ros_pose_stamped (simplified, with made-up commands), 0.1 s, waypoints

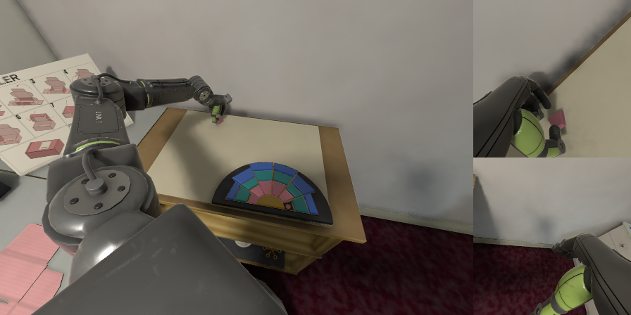R 520 -205 257, 0 0 -100, 100 0 0, 96, tips 15 -12 123, 21 106 124, 4 106 125, -13 107 122, -28 104 102. L 506 584 30, 0 1 -100, -92 -38 -1, 16, tips 17 -25 106, 17 -69 107, 6 -44 75, -10 -40 66, -22 -39 59. Base. Head 44 49. Camera 78 56 537, 47 46 -75, 70 -72 0
right_pose: {position: {x: 0.5200, y: -0.2049, z: 0.2567}, orientation: {x: -0.707, y: -0.707, z: 0.001, w: 0.001}}
right_gripper: {position: 0.0960}
right_thumb: {thumb_x: 0.0149, thumb_y: -0.0120, thumb_z: 0.1231}
right_index: {index_x: 0.0211, index_y: 0.1056, index_z: 0.1242}
right_middle: {middle_x: 0.0039, middle_y: 0.1063, middle_z: 0.1253}
right_ring: {ring_x: -0.0125, ring_y: 0.1067, ring_z: 0.1216}
right_little: {little_x: -0.0282, little_y: 0.1044, little_z: 0.1022}
left_pose: {position: {x: 0.5065, y: 0.5836, z: 0.0300}, orientation: {x: -0.832, y: 0.555, z: 0.000, w: 0.003}}
left_gripper: {position: 0.0157}
left_thumb: {thumb_x: 0.0166, thumb_y: -0.0254, thumb_z: 0.1062}
left_index: {index_x: 0.0172, index_y: -0.0685, index_z: 0.1075}
left_middle: {middle_x: 0.0062, middle_y: -0.0437, middle_z: 0.0747}
left_ring: {ring_x: -0.0100, ring_y: -0.0402, ring_z: 0.0663}
left_little: {little_x: -0.0217, little_y: -0.0389, little_z: 0.0594}
base: {forward: 0.0000, left: 0.0000, turn_left: 0.000}
head: {pan: 0.774, tilt: 0.852}

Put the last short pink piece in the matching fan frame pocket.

right_pose: {position: {x: 0.5199, y: -0.2053, z: 0.2567}, orientation: {x: -0.707, y: -0.707, z: 0.000, w: 0.001}}
left_pose: {position: {x: 0.5063, y: 0.5826, z: 0.0164}, orientation: {x: -0.842, y: 0.539, z: 0.000, w: 0.003}}
left_gripper: {position: 0.0151}
left_thumb: {thumb_x: 0.0168, thumb_y: -0.0250, thumb_z: 0.1066}
left_index: {index_x: 0.0164, index_y: -0.0685, index_z: 0.1072}
left_middle: {middle_x: 0.0062, middle_y: -0.0437, middle_z: 0.0748}
left_ring: {ring_x: -0.0100, ring_y: -0.0403, ring_z: 0.0665}
left_little: {little_x: -0.0215, little_y: -0.0388, little_z: 0.0594}
base: {forward: 0.0006, left: -0.0002, turn_left: -0.001}
head: {pan: 0.767, tilt: 0.851}
